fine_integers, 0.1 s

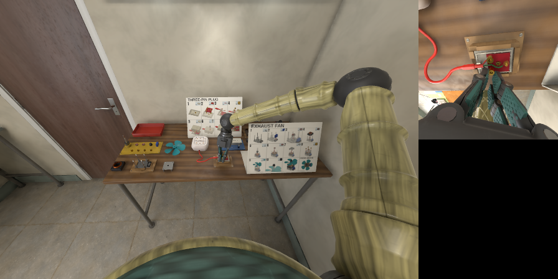R 689 -136 72, -26 12 -96, -42 -91 1, 11. Camera 134 -8 710, 75 -7 -66, -9 -100 0
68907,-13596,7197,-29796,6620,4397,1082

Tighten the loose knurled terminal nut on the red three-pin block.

69294,-12961,7067,-26682,13298,3981,12
